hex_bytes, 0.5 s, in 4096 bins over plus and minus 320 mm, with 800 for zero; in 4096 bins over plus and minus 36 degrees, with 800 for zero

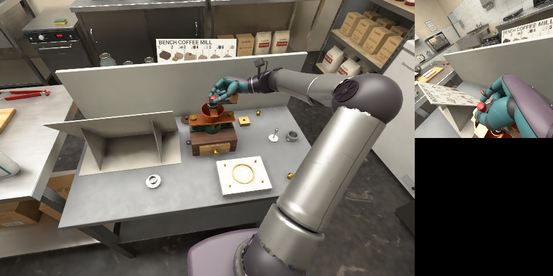R 24 472 593, -78 46 -43, -48 0 88, 9, tips 15 29 124, 15 63 126, 6 43 75, -10 40 66, -21 39 60. Base. Head -9 50. Camera 1483, 0 77 64, 100 0 0

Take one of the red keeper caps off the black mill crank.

800800800800800800FFF80D8777D68187777D28008007EC8008007EC7FE7FE7F6800800800800800
